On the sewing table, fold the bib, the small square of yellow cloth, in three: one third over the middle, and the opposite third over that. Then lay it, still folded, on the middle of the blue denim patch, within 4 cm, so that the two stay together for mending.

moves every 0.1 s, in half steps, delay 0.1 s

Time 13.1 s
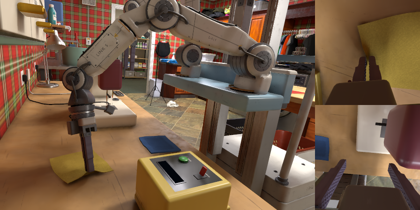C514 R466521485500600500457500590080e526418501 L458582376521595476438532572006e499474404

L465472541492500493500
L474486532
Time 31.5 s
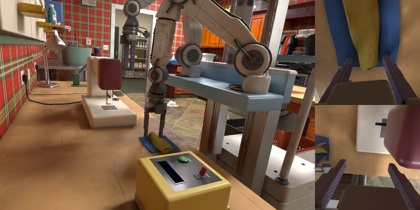C514 R466522485500600500457500590080e526418501 L501584446500600500409500458056e514449441

L500430500
L502446499502498499500
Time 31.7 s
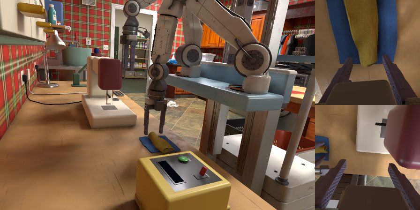C514 R466522485500600500457500590080e526418501 L501579446500600500409500458056e516446440

hold
hold
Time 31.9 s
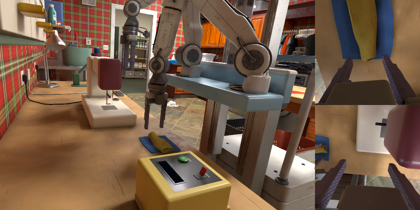C514 R466522485500600500457500590080e526418501 L501575445500600500410500457056e521441438

hold
hold
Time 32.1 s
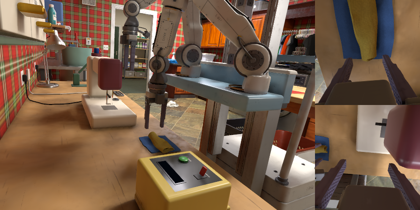C514 R466522485500600500457500590080e526418501 L501575445500600500410500457056e521441438

L498500501500500500460
L500500500500500500460
L500500500500500500461
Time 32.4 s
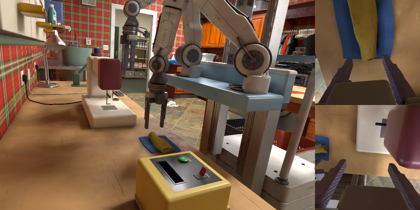C514 R466522485500600500457500590080e526418501 L501575445500600500410500457033e521441438

hold
hold
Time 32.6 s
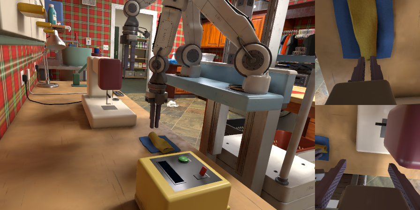C514 R466522485500600500457500590080e526418501 L501575445500600500410500457009e521441438

hold
L500506500
L503518496498502501500
L502532495
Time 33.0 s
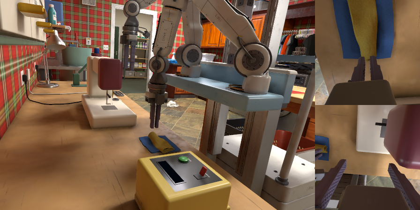C514 R466522485500600500457500590080e526418501 L501575445500600500410500457009e521441438

L502542495
L501544497
